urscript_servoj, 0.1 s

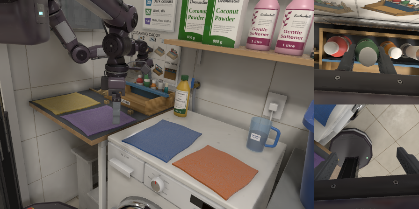R joints 95 56 -111 121 -74 -6 153, 384 -222 1044, 0 0 -100, 0 -100 0, 110. L joints 24 16 19 72 0 -78 16, 598 504 992, 29 24 -93, 64 -77 0, 38. Torso joints 900. Base. Camera 367 -879 1321, 21 91 -35, 98 -19 8
servoj([1.6535, 0.9857, -1.9338, 2.1041, -1.2913, -0.1082, 2.6662]) # right
rq_move(0) # right
servoj([0.4186, 0.2775, 0.3289, 1.2540, 0.0077, -1.3692, 0.2866]) # left
rq_move(166) # left
set_torso([0.900])
set_base([0.000, 0.000, 0.0000])

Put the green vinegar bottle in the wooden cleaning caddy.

servoj([0.4154, 0.2764, 0.3287, 1.2457, 0.0084, -1.3578, 0.2869]) # left
rq_move(172) # left
set_base([0.000, 0.000, 0.0001])
